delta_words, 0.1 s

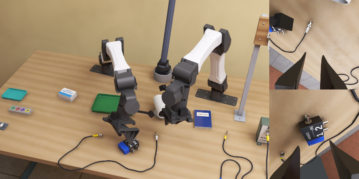R -63 989 901, -27 87 -41, 58 -19 -79, 75. L 123 929 928, -11 97 -20, 95 16 26, 40. Camera 1042, -2 63 78, 100 3 0

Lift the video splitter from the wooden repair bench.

R down 1 near 1 tipaway 0 L right 1 tipaway 0
